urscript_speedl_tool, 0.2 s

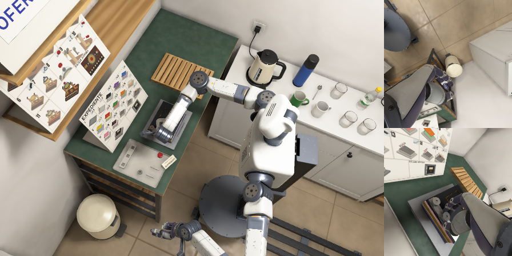R -17 1615 799, 3 100 5, -5 -4 100, 19, tips 12 30 124, 24 65 125, 7 64 126, -10 43 56, -22 42 51. L -22 1543 250, -93 31 19, -30 -95 4, 10, tips 15 -34 124, 24 -59 125, 7 -60 125, -10 -40 66, -21 -39 59. Camera 1703, 9 89 45, 100 -10 0

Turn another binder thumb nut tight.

speedl(in_tool([0.003, -0.001, 0.001, 0.00, 0.01, -0.01]), a=5) # right
rq_move(168) # right
set_thumb([0.008, -0.027, 0.001]) # right
set_index([0.001, 0.028, 0.001]) # right
set_middle([0.001, 0.035, -0.001]) # right
set_ring([0.001, -0.007, 0.011]) # right
set_little([-0.002, -0.004, 0.008]) # right
speedl(in_tool([0.000, 0.000, 0.000, 0.00, 0.00, 0.00]), a=5) # left
rq_move(229) # left
set_thumb([0.000, 0.000, 0.000]) # left
set_index([0.000, 0.000, 0.000]) # left
set_middle([0.000, 0.000, 0.000]) # left
set_ring([0.000, 0.000, 0.000]) # left
set_little([0.000, 0.000, 0.000]) # left
